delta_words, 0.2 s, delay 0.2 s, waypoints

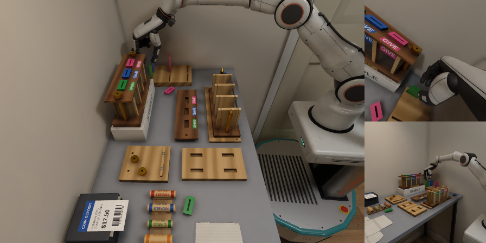R -173 489 853, -5 100 0, -100 -5 2, 24, tips 22 44 177, 33 89 178, 9 89 178, -14 57 94, -30 55 84. Base. Camera 620, -2 73 68, 100 3 0

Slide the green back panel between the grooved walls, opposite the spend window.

R up 1 near 1 tipaway 0t500500500l500500500 B499500500
